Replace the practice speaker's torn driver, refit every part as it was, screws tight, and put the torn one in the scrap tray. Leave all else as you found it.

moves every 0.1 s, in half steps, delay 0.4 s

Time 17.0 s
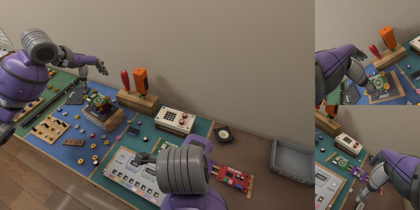C547 R511615303500600500547500588072t515488623i515605624m506544579r490540569e512622234 L434601379500600500453500412096t515512623i521394624m504394625r487393622e370596327

Lt550458495i502483492m500486497r499491497
Lt559429477i504468479m500466488r498484494
Lt534411458i505470478m500466485r496471483
Lt495421455m500471482
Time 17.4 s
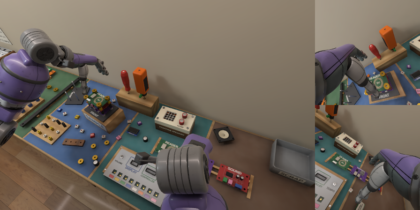C547 R511615303500600500547500588072t515488623i515605624m506544574r490540566e512622234 L434601379500600500453500412096t520510624i521394624m504393625r487393622e370596327

Lt478451471r498485489
Lt482481490i500497497m500492493
Lt493500503i496511509m500507506r499501501
Lt496514510i491541524m500546522r501529516
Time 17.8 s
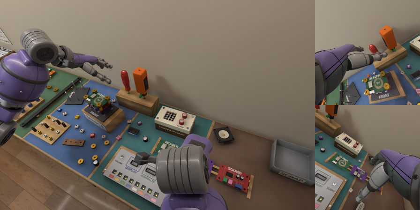C547 R511615303500600500547500588072t515488623i515605624m506544574r490540566e512622234 L434601379500600500453500412044t577418586i526362604m504355610r484366608e370596327

Lt489528513i491572525m501592505r504573511
Lt477540507i495572513m502593466r506592474
Lt469543496i499552500m502559449r505566448
Lt476531495i501523497r503527456
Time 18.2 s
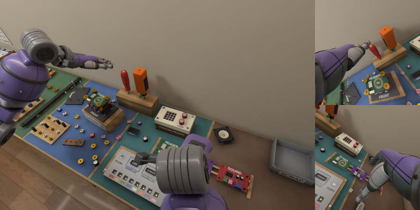C547 R511615303500600500547500588072t515488623i515605624m506544574r490540566e512622234 L434600379500600500453500412019t558402580i522374613m504362616r483368609e370596327

Lt486515494i500507498
Lt493503496i500503499r501501494
Lt497501497i500504499m500500499r500500496
Ri500498501 Lt498502499
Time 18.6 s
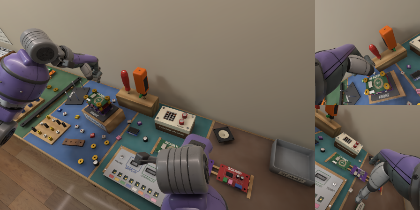C547 R511615303500600500547500588072t515488623i515605624m506544574r490540566e512622234 L434601379500600500453500412000t529449585i516447626m506456578r490460573e370596327

R500502512500492500500t500506502i500488502 L511504495500500498500t499502499
R500506532500480500500t500511501i500483501 L527514487499500496500
R502510546500472500500t500511501 L548524478501500494500
R503510554500468500500t500511500i500490500 L563532472501500492500
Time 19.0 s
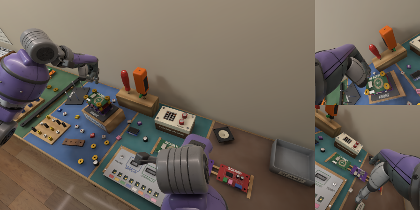C547 R511615303500600500547500588072t515488623i515605624m506544574r490540566e512622234 L434601379500600500453500412000t522455581i517451625m506456575r490460567e370596327

R501512556500466500500t500511500i500489500 L576538466501500492500
R499512557502466500500t500512500i500487500 L582540465501498490500
R499510557502464502500t500511500i500488500 L585540467501498490500
R501510556502464502500t500510500i500495500 L587542469501500490500
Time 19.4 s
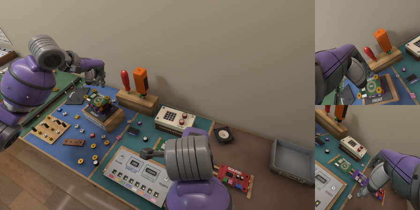C547 R512617312500600499529501596051t515500625i515588625m506544574r490540566e514621237 L443605375505600500453502412000t521456581i517452625m506456575r490460567e375601325

R501512556502466500500t500510500i500495500 L587542475499500490500
R501512556500466500500t500509500i500496500 L590540478500500488500
R501510556500466500500t500503499i500494499m500500499 L589538485500500488500
R499510557502466500500t501518496i502478494m500500497r500500498 L589538489501498490500
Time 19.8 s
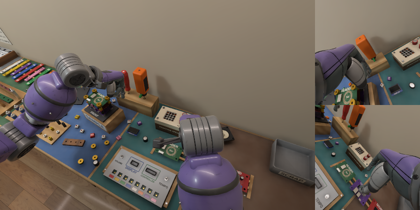C547 R512619324500600499503501600030t515514625i515574625m506544574r490540566e518618244 L462614368512599501454506411000t521456581i517452625m506456575r490460567e386608321

R499512559502464500500t500503500i500499500m500501500r501500500 L592538492501498490500
R501512556502466500500t501512498i501491498m500500499r500500499 L586536493501500490500
R501510556502466502500t500494502i499511503m500500502r500500501 L574530493501500492500e542498495
R501510552500468502500r500500501 L554522497501500494500e523488509
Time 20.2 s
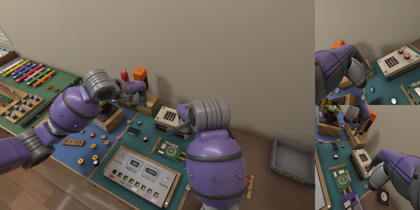C547 R511622337500600499477501597016t515524624i516565624m506543573r490540565e520613252 L483623364519598501455509411000t521456581i517452625m506456575r490460567e400612317

R499516542500474500500i499509502 L532514500501500496500e511490511
R500524528502482500500t499497500 L512506498e502496504
R500520514502492500500 L502500498
R501508504
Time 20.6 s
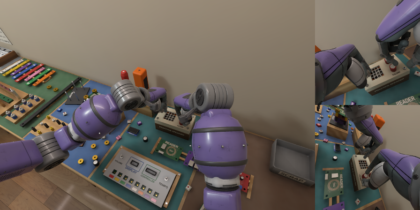C547 R512624349500600499453500588013t516527624i516566625m506544574r490540565e521606263 L499629363525597501456512411000t521456581i517452625m506456575r490460567e409612316

hold
hold
L500502502
L500516502
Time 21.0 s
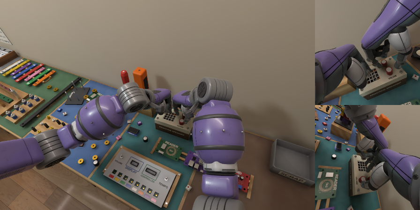C547 R512628353500600500445500584018t515524624i515570626m506544574r490540566e520604266 L501630363526597501456513411000t521456581i517452625m506456575r490460567e410611317

L500530502
L500536502
L500530502
L500526502
L500522500
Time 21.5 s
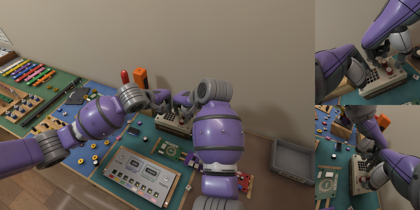C547 R512628353500600500446500584018t515524624i515570626m506544574r490540566e520604266 L501632363526597501456513411000t521456581i517452625m506456575r490460567e409612316

L500530498
L499536496
R502502502500498500500 L498538496i499496501
Li499495502
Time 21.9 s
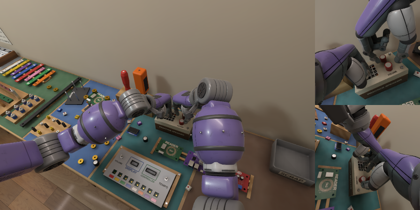C547 R511628353500600500446500584018t515524624i515570626m506544574r490540566e520604266 L501637364526596502456514411000t521456581i517454624m506456575r490460567e409613315

R502500504
Li499496501
Li499496502
R502508504 Li499495502
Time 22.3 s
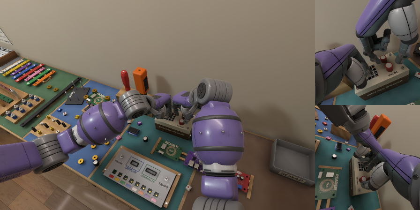C547 R511628353500600500445500584018t515524624i515570626m506544574r490540566e520604266 L501637364528596503457516411000t521456581i518456623m506456575r490460567e409613315

R504518503
R504524503
R504522503 Li499492503
R505522505 Li499491503
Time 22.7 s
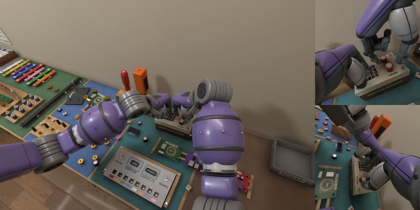C547 R511628353500600500445500584018t515524624i515570626m506544574r490540566e520604266 L501637364528596503457516411000t521456581i518456623m506456575r490460567e409613315

R505520505
R502514504 Li498490503
Li498490503
Li498489503
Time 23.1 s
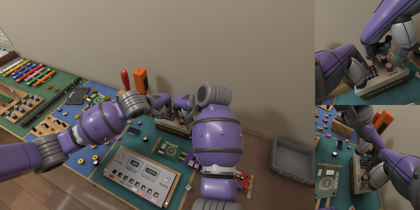C547 R512633353500600500445500584018t515524624i515570626m506544574r490540566e520605265 L501637364528596503457515411000t521456581i518455623m506456575r490460567e409613314

Li498489503
Li498488503
Li498489503
R504502503 Li498488503
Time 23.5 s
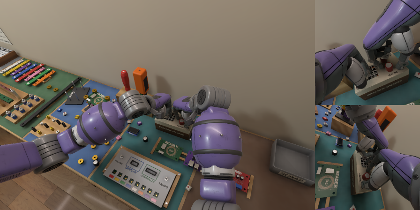C547 R512635353500600500445500584018t515524624i515570626m506544574r490540566e519606265 L501637364528596503457515411000t521456581i518455624m506456575r490460567e409613314

R507504505
hold
hold
Li498487503
Rt500498501
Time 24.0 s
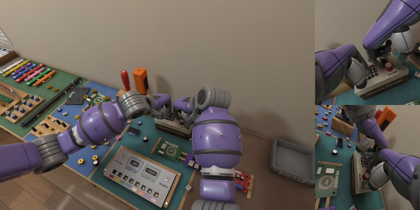C547 R512635353500600500445500584017t515525624i515570626m506544574r490540566e520605265 L501637364527596503456515411000t521456581i518454624m506456575r490460567e409613314

Rt500504501i500494500
R500504502t500504500 Li498486504
Rt500505500i500494500
Rt500506500i500494500
Rt500504500i501494500 Li498485504
Rt500505500i500497500
R502504502t500506498i501492497
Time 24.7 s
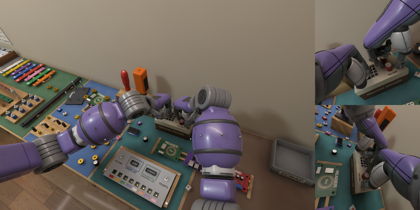C547 R512635353500600500445500584012t515528625i515565626m506544574r490540566e519606265 L501637364528596503456515411000t521456581i518454624m506456575r490460567e409613314

Rt502521492i504478491m500500497r500500498 Li497485504
Rt504534484i507465482r500500497
Rt505538480i508461478m500500497 Li497484504
Rt505537481m500500497r500500497 Li498485504
Rm500500497r500500497
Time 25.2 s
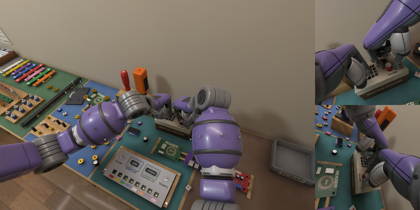C547 R512635353500600500445500584006t515532625i515562626m506544574r490540566e519606265 L501637364528596503457515411000t521456581i517454624m506456575r490460567e409613314

Rm500500497 Li497484504
Rm500500497r500500497
hold
Rt507536481i508462479m500500497r500501497
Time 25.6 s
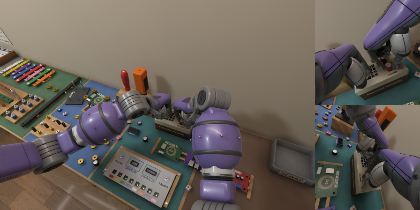C547 R512635353500600501445499584003t514534624i516561625m506544570r490540562e519606265 L501637364528596503457515411000t521456581i517453624m506456575r490460567e409613314

hold
R502500504m500500497r500501498
R502494504
R502492504
R502490504m500501498r500501499
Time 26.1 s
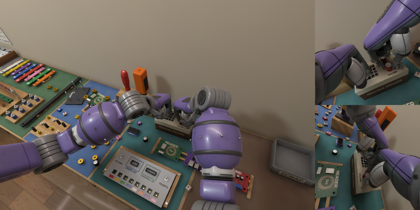C547 R512635353500600501445499583003t514534624i516561625m507544566r490541558e519606265 L501637364528596503456515411000t521456581i517453624m506456575r490460567e409613314

hold
R502500502
R502502504
R501500504 Li498485503
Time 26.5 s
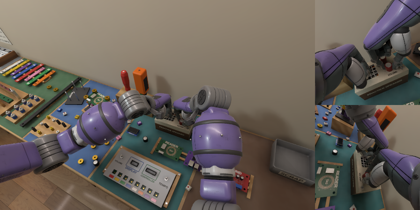C547 R512634353500600500445500583003t516535624i516561625m507544564r490542557e520605265 L501637364527596503456515411000t521456581i517453624m506456575r490460567e409613314

R501500504
R502500504t502535482i508461478r500501500 Li498487503
R502500504 Li498486503
R502500504 Li498485503
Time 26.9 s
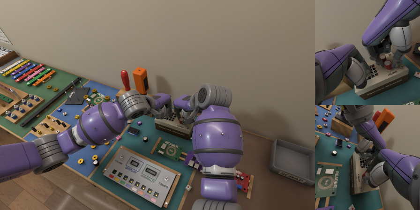C547 R512633353500600500445500584003t518535624i515561626m507545562r490542556e520605265 L501637364528596503456515411000t521456581i517453624m506456575r490460567e409613314

R502500502
Li497484503
hold
Li497483503
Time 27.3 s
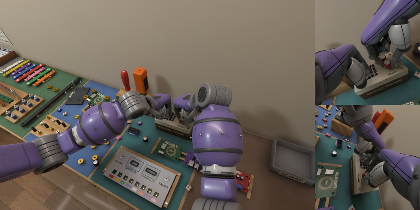C547 R512632353500600500445500584003t517535624i516561626m507545562r490543556e520605265 L501637364527596503456515411000t521456581i517453624m506456575r490460567e409613314

hold
hold
Li497482504
R502504504
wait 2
R506490503498502500500
R512478498t501529486i507465482
R529482490500508500500t500525489i506469485
R550498480500512500500t499523491i505472488
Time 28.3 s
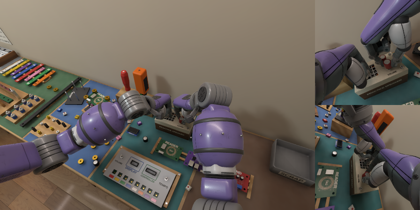C547 R512632353500600500445500584003t517535624i516561626m507545562r490543556e520605265 L501637364528596503456515411000t521456581i517453624m506456575r490460567e409613314

R570512467500518500500t500521492i505474489
R585522459500522500500t500520493i504476490
R591528456498522500500t502520493i504477491 Li497482504
R595528456498524500500t503519493i501478491
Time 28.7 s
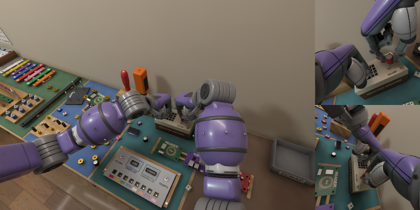C547 R516628351500600500449500586004t516534624i515561626m507545562r490543556e523604263 L501637364528596503456515411000t521456581i517453624m506456575r490460567e409613314

R595528456500524500500t508518494i495481492
R593528456500524500500t510518494i499481492e515508458 Li498484503
R593528454498524500500t509519494i501482493
R591528456500524500500 Li497482504
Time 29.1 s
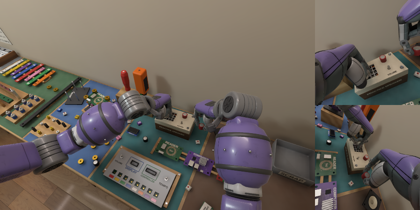C547 R534632341500600500463500593003t509534623i523558626m507545562r490543556e529606252 L501637364528596503456515411000t521456581i517452624m506456575r490460567e409613314

R586524461500522500500t503519494 Li497484504
R576526464498518500500 Li498485504
R555530475500514498500t500519494i503482493 Li498487504
R536538485500510498500 Li498489504
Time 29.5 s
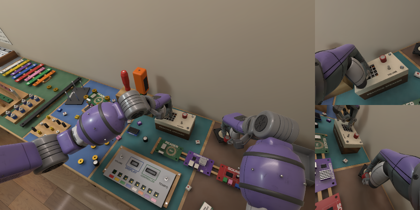C547 R555638331500600500481500598005t517532624i516559625m507545562r490543556e533607243 L501637364528596503457515411000t521456581i517451623m506456575r490460567e409613314

R517544494 Li498490504
R506542501 Li499491503
R501536504 Li499493502
R501526504 Li499493502
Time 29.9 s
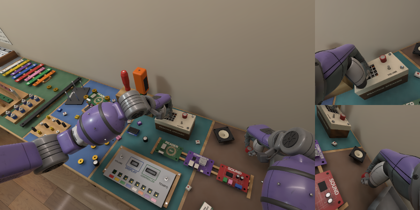C547 R569643324500600500493500600005t517532625i516560625m507545562r490543556e535607239 L501637364528596503457515411000t521456581i517452624m506456575r490460567e409613314

Li499493502
Li499492502
R502502502
hold
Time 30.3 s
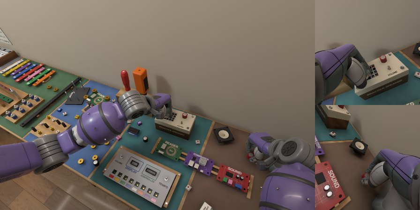C547 R570651323500600500494500600005t517532625i516560625m507545562r490543556e533608239 L501637364528596503457516411000t521456581i518454624m506456575r490460567e409613315

hold
Li499494503
Li499497502
Rt499519493 Li499499501
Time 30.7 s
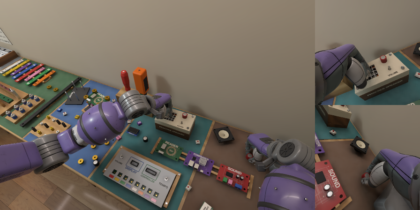C547 R570652323501600500494500600005t517532625i516560625m507545562r490543556e533608239 L501637364528596503457515411000t521456581i518453623m506456575r490460567e409613315

R500502502 L497538494i500499500
Li500501500
hold
hold
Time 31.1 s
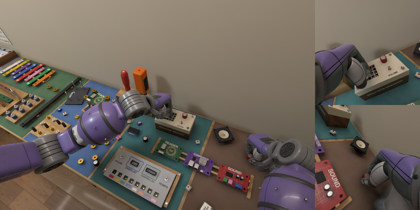C547 R570652323501600500494500600005t517532624i516560625m507545562r490543556e533608239 L501637364528596503457516411000t521456581i518455623m506456575r490460567e409613315

Rt501509497i501491497
R502502502t501500500i500499500 Li500498500
Rt500499500i500501500 Li499497500
Rt500499500i500501500
